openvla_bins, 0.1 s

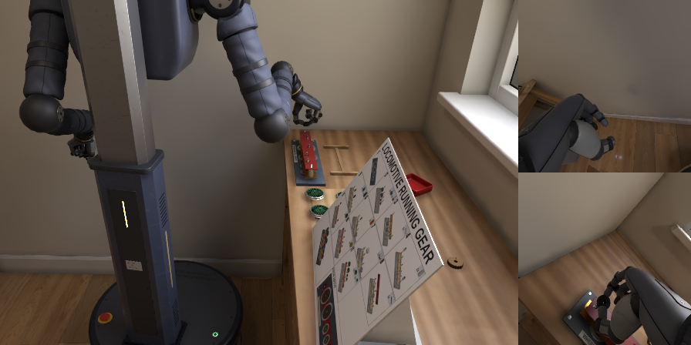R 165 -164 1489, -3 87 49, 97 -9 22, 10, tips 18 29 107, 18 63 108, 6 45 63, -10 43 56, -22 42 51. L -597 -36 1515, -1 87 49, 59 40 -71, 10, tips 15 -29 124, 15 -64 126, 6 -44 74, -10 -40 66, -22 -39 59. Base. Camera 1418, 1 -87 -49

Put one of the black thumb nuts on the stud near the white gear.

128 128 129 128 128 128 0 128 128 128 128 128 128 128 128 128 128 128 128 128 128 128 128 128 128 128 128 128 27 128 128 128 128 128 128 128 128 128 128 128 128 128 128 128 128 128 128
